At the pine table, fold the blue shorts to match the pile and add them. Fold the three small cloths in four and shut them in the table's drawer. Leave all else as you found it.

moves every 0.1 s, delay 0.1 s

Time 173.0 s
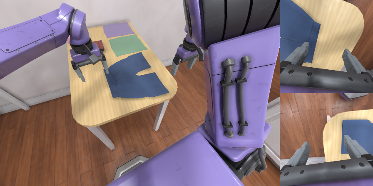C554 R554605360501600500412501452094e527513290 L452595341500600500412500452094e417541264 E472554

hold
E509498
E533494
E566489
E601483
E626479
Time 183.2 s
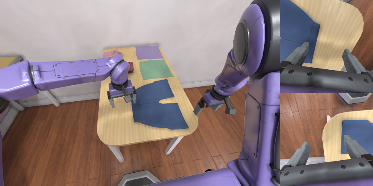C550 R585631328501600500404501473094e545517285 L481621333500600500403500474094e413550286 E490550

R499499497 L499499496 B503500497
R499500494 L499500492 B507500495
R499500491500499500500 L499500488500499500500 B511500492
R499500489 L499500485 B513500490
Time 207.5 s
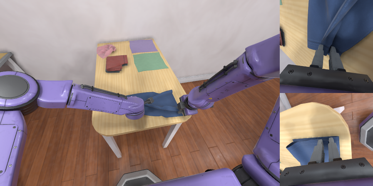C550 R558644338494594532515533407022e567516286 L489644345488580559515560422022e427556293 E490550

hold
hold
hold
hold
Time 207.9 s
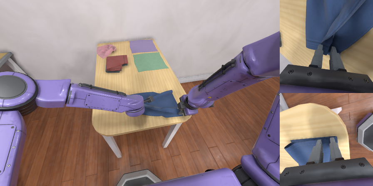C550 R558644337494596529515529406022e565515286 L490643345489583555516556419022e426556293 E490550

hold
hold
R499499501497500500507 L499499500497500499507
R499499502495500499516 L499499501494500499516
R499500502492500499500 L500499501490500498500
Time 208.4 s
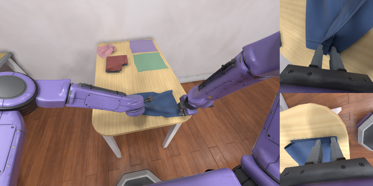C550 R558644337494596528515529405029e565515286 L490643345489583554516556418029e426556293 E490550

R500500500491499498500e480503504 L500500500487500497500
R500501497491499498500 L501501497485500497500
R501500494492500498500 L501502493484500497500
R502501490492500499500 L502502490484500497500
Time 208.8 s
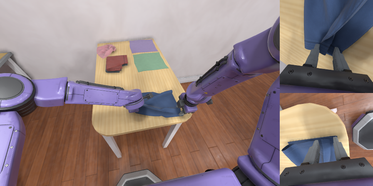C550 R558644337496598520516520403038e559516287 L490643345491590544517545412038e424558293 E490550

R503500488493500499500 L502502487484500497500
R503501485493500499500 L503502485485500497500
R503501483493500499500 L504502483486500497500
R503500479493500499500 L504501479488500498500
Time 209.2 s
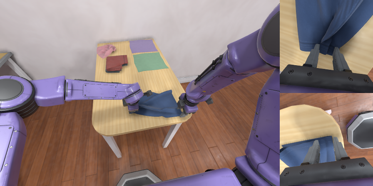C550 R559644334498599512516512402038e556516287 L490644341494596528519528406038e423560293 E490550

R504498476494500499500 L504498476490500498500
R504496476495500499500 L505496476492500498500
R504493479496500499500 L504493478493500499500
R503488483496500499500 L503487483494500499500
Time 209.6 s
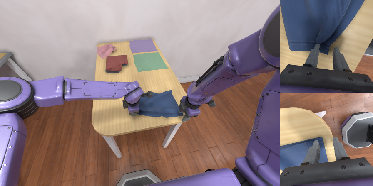C550 R560644327499600505516505401038e555515285 L492644334497599516519516403038e422560293 E490550

R502482487496500499500 L502483486495500499500
R502480491 L502481491496500499500
R501481494 L501483494497500499500
R501487497499500500500 L501488496
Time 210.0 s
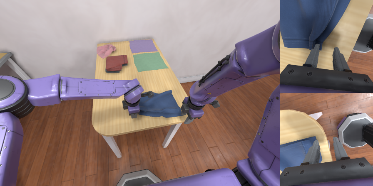C550 R561639322500600501516501401038e554512279 L493639329498599510519510402038e420558292 E490550

hold
hold
hold
hold
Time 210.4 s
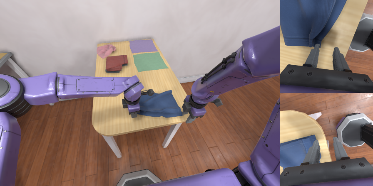C550 R561636321500600500516500401038e553511276 L493636329499600509519509402038e420557292 E490550

hold
R496500511500500500494 L498500508499500500494
R492501524500499500483e491508514 L495501518498500500483
R487502540 L492503530497500500500
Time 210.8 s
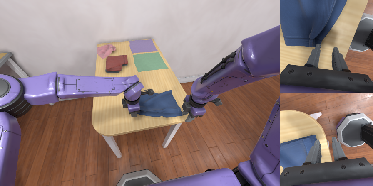C550 R561636323500600500516500401021e553511277 L493636330499600508519508402022e420557292 E490550

R484504550500498500488 L490505537496500499489
R483506550500498500500 L491507537495500499500
R485508544500498500500 L492508532495500499497
R490511530500498500500 L495509522496500499500
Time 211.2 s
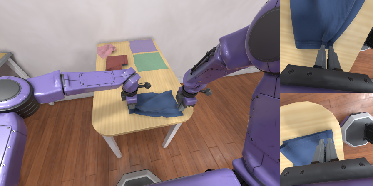C550 R556638337500600500518500402009e550516284 L490638340499600503519503402004e423560293 E490550

R494513518 L497512512497500500500
R498518507 L498517505
R499521502501500500503 L499521501
R500520500501500500503 L500520500
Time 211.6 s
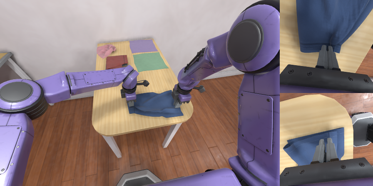C550 R554642343500600499519499402009e549521291 L489642345500600500519500402004e425564294 E490550

R500515499500500500495 L500515500
R500509497 L501509497
R501504494 L501505494
R502501489 L502503490
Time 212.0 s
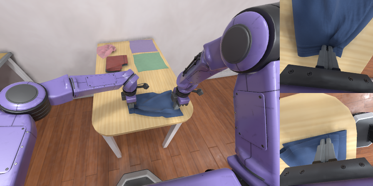C550 R554647343500600500519500402003e549523295 L489646344500600500520500402004e426566295 E490550

R503500485 L502502488
R503500485 L502502488
R502501487e498496494 L502502489
hold
